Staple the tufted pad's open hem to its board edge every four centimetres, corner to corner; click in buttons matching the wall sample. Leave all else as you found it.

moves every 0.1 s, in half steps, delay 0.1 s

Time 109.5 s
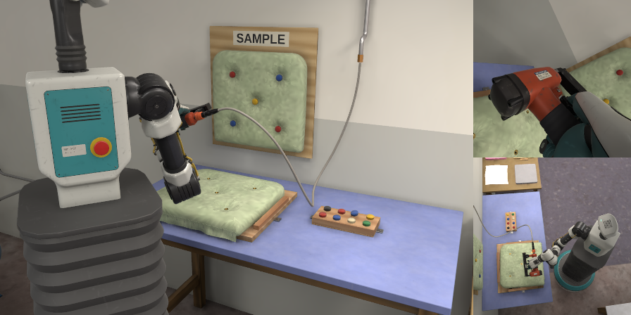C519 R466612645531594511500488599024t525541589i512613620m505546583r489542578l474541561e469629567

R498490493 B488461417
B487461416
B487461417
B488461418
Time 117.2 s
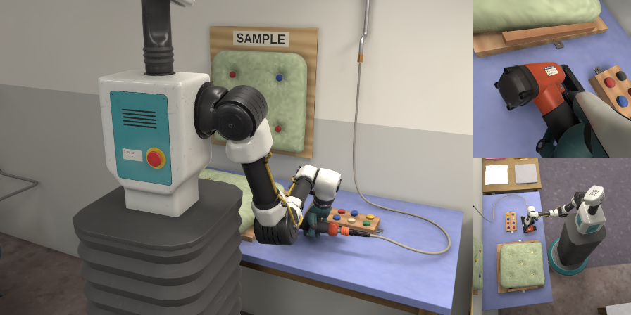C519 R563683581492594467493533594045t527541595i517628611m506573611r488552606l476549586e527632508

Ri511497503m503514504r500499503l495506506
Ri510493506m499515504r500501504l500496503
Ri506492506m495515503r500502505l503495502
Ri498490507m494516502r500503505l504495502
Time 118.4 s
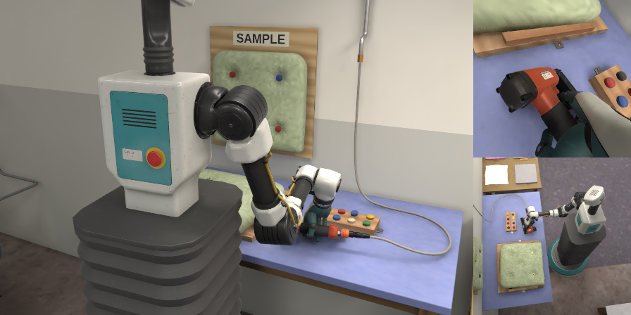C519 R563683581492594467492533594066t528535608i526630611m508603617r488558620l471560603e527632508

Rt496508508i499498502m498497504r500501502l502494501
Rt493508506i493493507m496500504l504495501
Rt491511503i491492507m497502503r500495499l506496501
hold
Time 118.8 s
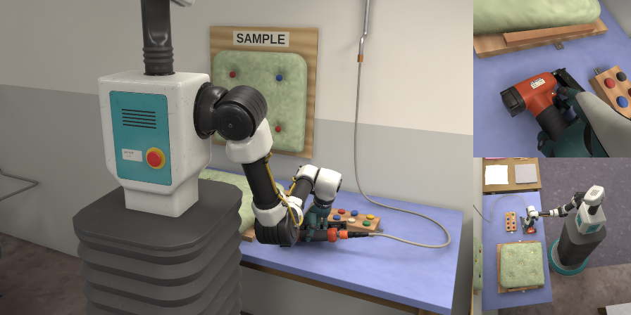C519 R563683581491594467492532594063t525538620i527631610m506602622r487562623l469560606e527632508

hold
Rt499496500i499500500m500506500r500506500l502505500
Rt498478502i499502498m501518496r500514501l502517501
Rt497471501i499505496m501518495r501519503l503517501
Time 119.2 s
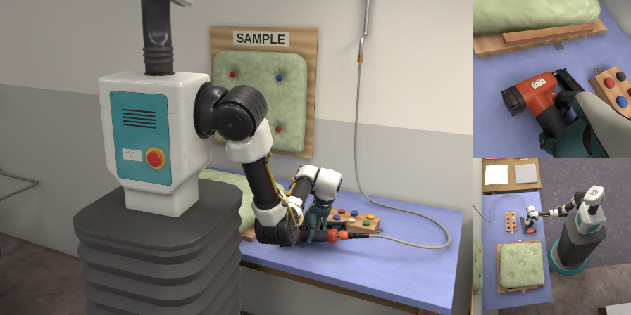C519 R563683581492594467492532594064t522537623i524627613m506605623r486566624l470564608e527632508

Rt497469499i500503497m501518494r503519501l503517499
R498504496498500499500t498485499i501500500m500511497r503519499l502511499
Rt500500501i501497502m499508498r500516498
Rt501508501m497504501r498512498l500504500
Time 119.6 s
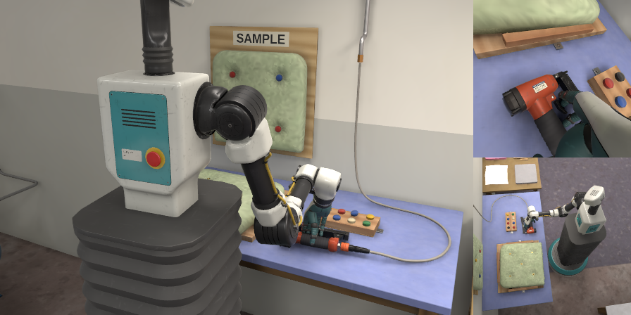C519 R563683580493594467493532594096t519507623i523627613m508622619r489591625l473584608e527632508

R497502500t501508501m496502502r497505499l499503500
Ri500504497m495500503l499503500
Rm495500502l499503500
Rt500501500i500503498m495500500l499503500
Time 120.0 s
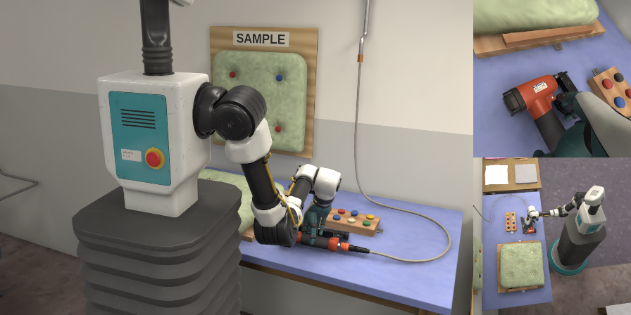C519 R563682581493595468492531595093t520516624i524625615m505623622r486599624l472589608e527632508

Rm497500498l499504500
Rm499502497l499504499
R500500497m501503496l499505499
R500492497498502499500m503501496
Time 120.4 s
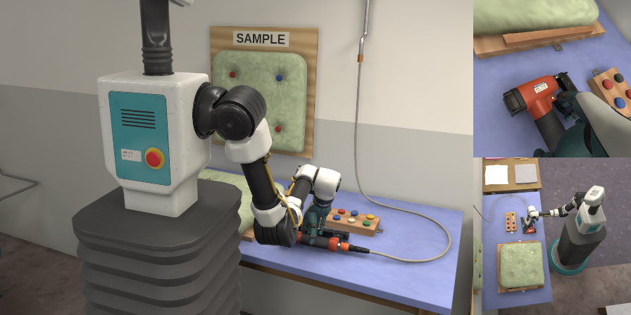C519 R563682581493595468492531595093t520516624i524627613m504623620r486599624l470593607e527632508

R500476500502502497500m504500498
R499458502508500496500m504499500
R498444503512500494500t500499500m502499503
R497442500512500494500t499495500m498498504r501501499l501500500
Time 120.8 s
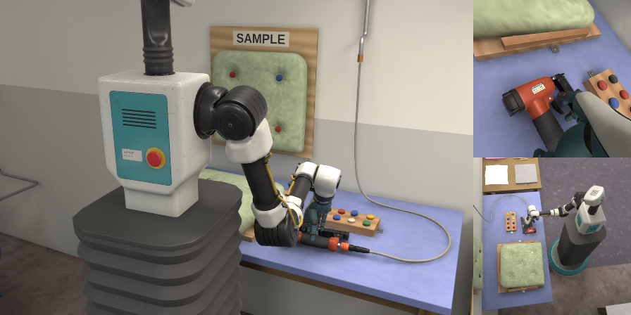C519 R563677581495596472493528596093t520516624i524627613m509623618r486599624l470597606e527633505

R497450500511500496500t498493500m496499503l502500500
R499464502508500496500t498493500m496501502r501501498
R499480502504500498500t498494500
hold
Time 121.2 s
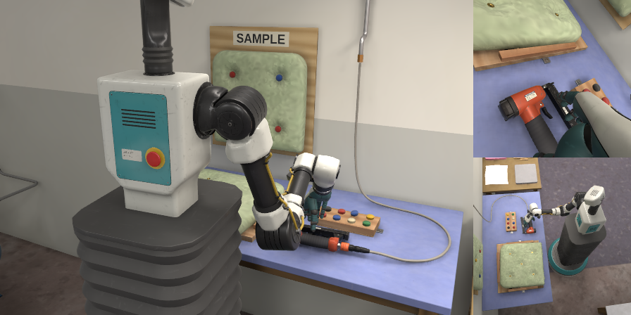C519 R563668582498598479494521598096t518510625i524627613m505623621r487600622l471597606e528633503

hold
hold
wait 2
Rt500498500i499497502m499492502r500499500
Rt499492501i496490506m499462502r500482499l501493503
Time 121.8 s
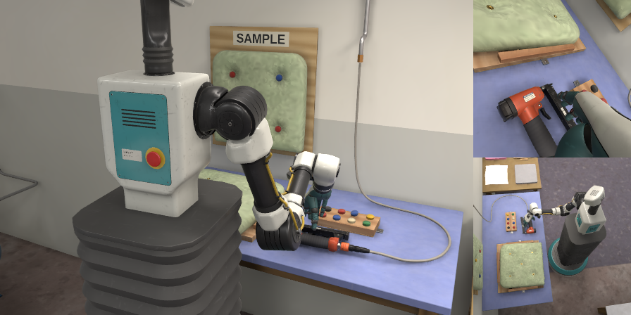C519 R564668582498598479494521598096t517506625i523626614m504622622r487600622l472597606e528633503

Rt498486500i493484509m501429480r501452484l504466501
Rt498484498i493483508m502434459r503444459l508444481
Rt499489498m501459457r503461447l506451456
Ri498494502m500487470l503477453
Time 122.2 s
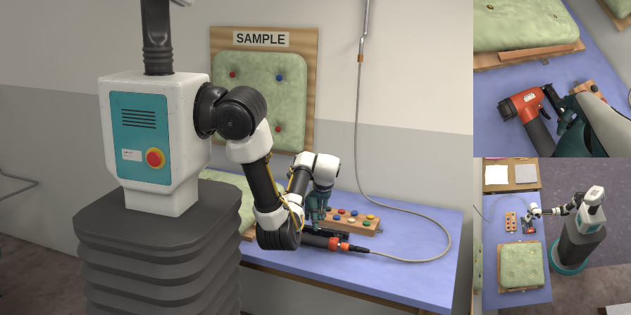C519 R564668582498598479494521598073t515490624i516608623m505547588r490541584l479541590e528633503

Rm501496488l501497473
Rm501499494r500500495l500502490
R497496500t500505501i500492502m501500497l500501497
R497486500t500511501i500482497
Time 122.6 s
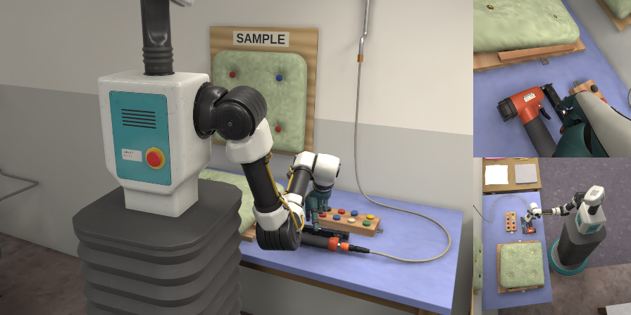C519 R564668582498598479494521598070t515489623i516604624m506544575r490540566l479539561e528633503

R499472502502502501500t500514501
R502460507504510501500t500512497i500487490
R507460518504522501500t500511492i501488485
R510472527507530500500t500513483i501489487
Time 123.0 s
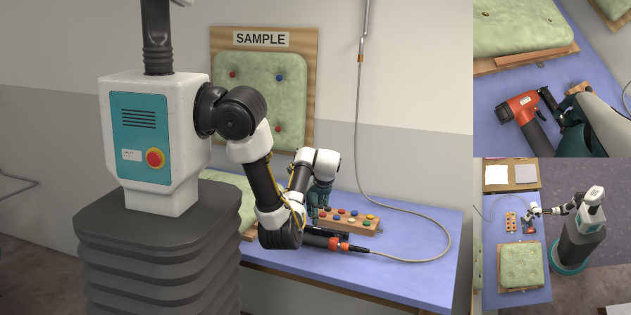C519 R564662583496598481501519598042t516506622i516582615m506544574r490540566l478539560e529632504

R510488530509534502500t500510485i501491492
R512498531509538502500t500511489i500497498
R512500531509538502500t499501500i500497499l501500499
R512502531509538502500t500508499i501490497m500500498r500500498l501500498
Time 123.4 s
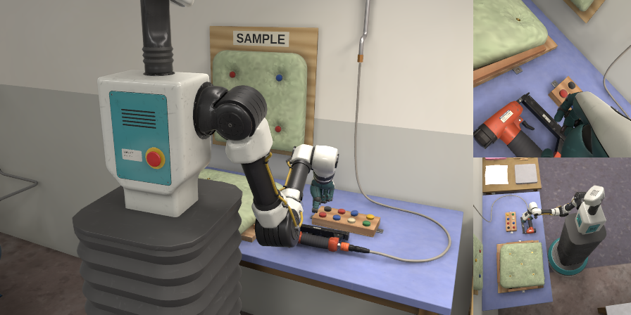C519 R567661590490599489526513596025t516518607i517574607m506544574r490540566l478539560e527632507

R512502531510538500500t500503499i500499500m499500500r500500501l501500500
R510500530510538500500t501511495i501492498m500500498r500500499l500500499
R510500530510538500500t501499499i499505502m500500501r500500501l500500501
R510500530509538502500
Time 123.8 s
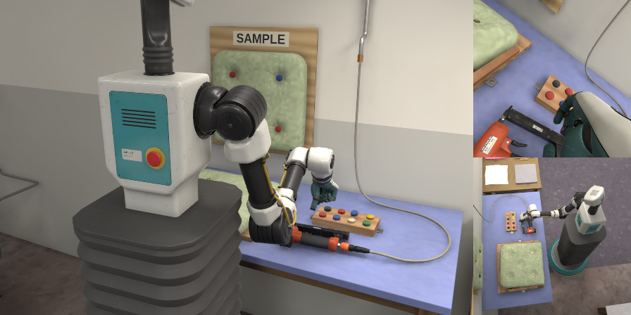C519 R569662597488599499551507586015t516525605i517567606m506544573r490540565l479539559e523632511

R512502531509538502500
R510500533509538502500
R510500530510536500500
R510500530510536500500
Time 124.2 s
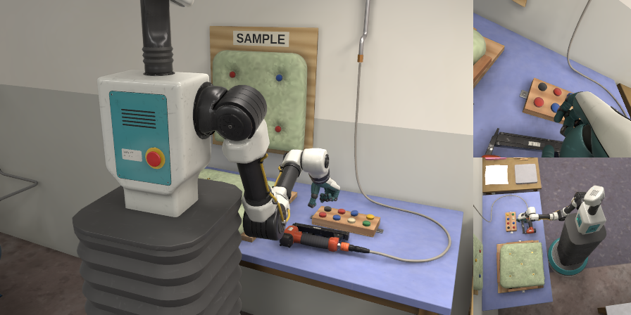C519 R572663604487599508571503570023t517521606i517573608m506544574r490540566l479539560e519631516

R510502530508538499500
R509500532509538502500
R509502532509538502500
R510500530510538500500
